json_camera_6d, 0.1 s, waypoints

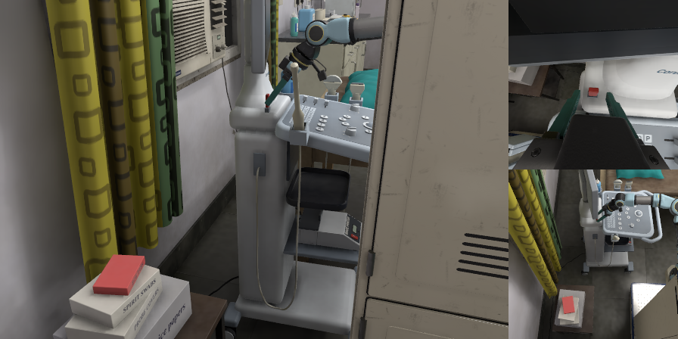R 53 -219 1347, -55 68 48, 26 -41 88, 50. Camera 851, -1 -91 -42
{"arm": {"position": [0.053, -0.219, 1.347], "rotation": [-0.796, -0.603, -0.049, 0.256, -0.409, 0.876], "gripper": 0.050}}

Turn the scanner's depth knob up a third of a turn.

{"arm": {"position": [0.085, -0.233, 1.329], "rotation": [-0.800, -0.598, -0.050, 0.250, -0.408, 0.878], "gripper": 0.050}}
